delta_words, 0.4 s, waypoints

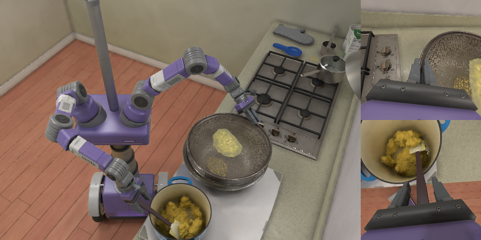R -151 1284 681, 40 90 -17, -39 0 -92, 56. L 381 1262 1131, 56 57 -60, -74 0 -68, 11. Camera 1462, 0 74 67, 100 0 0

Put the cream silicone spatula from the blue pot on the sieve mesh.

R up 1 tipaway 0 close 40 L away 1 cw 1 close 2
